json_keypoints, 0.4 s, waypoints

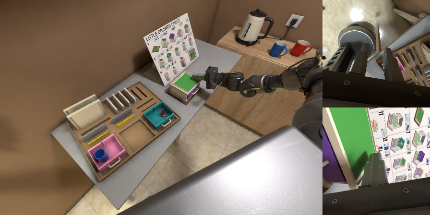R 614 -469 106, 82 50 -28, 24 15 96, 0. L 399 384 347, 0 0 -100, 87 -50 0, 26. Base. Camera 117 -32 642, 55 -26 -79, -42 -91 0
{"right": {"points": [515.2, -528.9, 139.7, 611.2, -470.6, 96.2, 616.0, -467.6, 115.4]}, "left": {"points": [399.1, 384.5, 467.4, 419.1, 372.9, 347.4, 379.4, 395.8, 347.4]}, "base": [0.0, 0.0, 0.000]}

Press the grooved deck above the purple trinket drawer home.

{"right": {"points": [526.9, -476.7, 166.2, 610.4, -426.0, 95.7, 619.2, -420.6, 112.8]}, "left": {"points": [399.5, 385.0, 467.2, 419.5, 373.3, 347.3, 379.7, 396.2, 347.2]}}
